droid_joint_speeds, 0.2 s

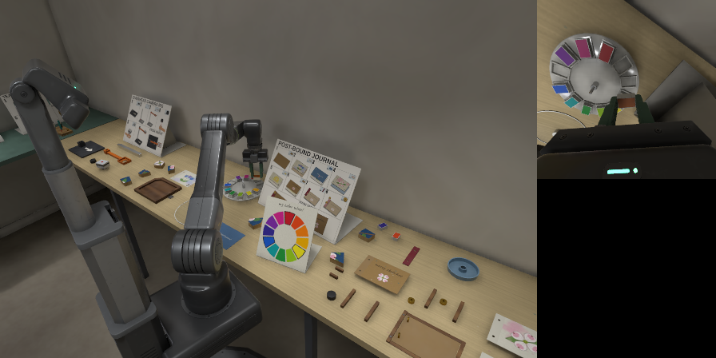R joints -48 70 36 0 82 2, 572 465 86, -10 -10 -99, 72 -69 0, 31. Torso joints 460. Base. Camera -181 -726 928, 48 70 -53, 80 -60 -7

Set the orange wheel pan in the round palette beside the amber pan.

[0.03, 0.22, -0.17, -0.01, -0.04, 0.01, 0.81, 0.000, 0.000, 0.000, 0.00]
